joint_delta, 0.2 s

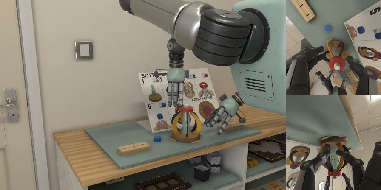R joints 80 63 -116 128 -12 -15 -19, 460 -90 83, 38 66 -65, -87 50 0, 15, tips 0 -17 145, 23 102 129, 0 15 147, -23 101 131. L joints 112 14 -113 96 -70 19 -45, 524 40 183, 0 0 -100, 80 -60 0, 60, tips 0 45 145, 23 -32 147, 0 -32 147, -23 -100 131. Torso joints 786. Base. Camera -399 685 458, 86 -46 -22, -47 -88 -1

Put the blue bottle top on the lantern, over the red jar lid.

R500500500500499500501501t500500500m500500500r500503497 L495516484504510492571488t500490500i500502500m500503500r500498498 B500500500
